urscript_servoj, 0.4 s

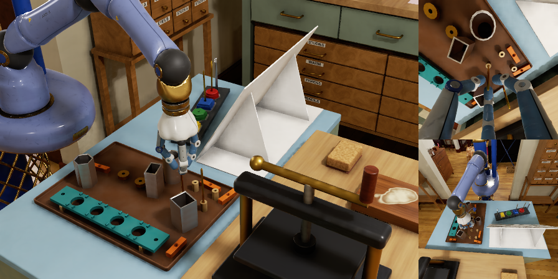R joints -19 52 -41 69 34 70 -39, 636 -27 918, 0 0 -100, 96 29 0, 15, tips 0 -15 147, 14 8 146, -14 8 146. Torso joints 504. Base. Camera 1264 -802 1660, -48 68 -56, 83 56 -3
servoj([-0.3362, 0.9115, -0.7215, 1.2047, 0.5874, 1.2271, -0.6727])
rq_move(228)
set_thumb([0.000, -0.015, 0.147])
set_index([0.014, 0.008, 0.146])
set_middle([-0.014, 0.008, 0.146])
set_torso([0.504])
set_base([0.000, 0.000, 0.0000])

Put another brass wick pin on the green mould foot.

rq_move(253)
set_thumb([0.000, -0.006, 0.147])
set_index([0.008, 0.004, 0.146])
set_middle([-0.007, 0.004, 0.147])
set_base([0.000, 0.000, -0.0001])
